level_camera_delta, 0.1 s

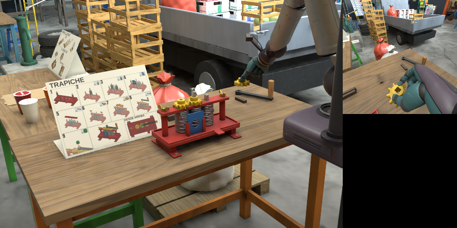R 272 499 1610, -58 79 20, 33 0 94, 12, tips 15 29 124, 15 66 125, 7 45 63, -10 42 56, -22 42 51. Base. Camera 707, -2 37 93, 100 5 0

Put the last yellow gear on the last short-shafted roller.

R456481471501499501488t504537482i508462481m500500500r500500500l500500500 B500500500
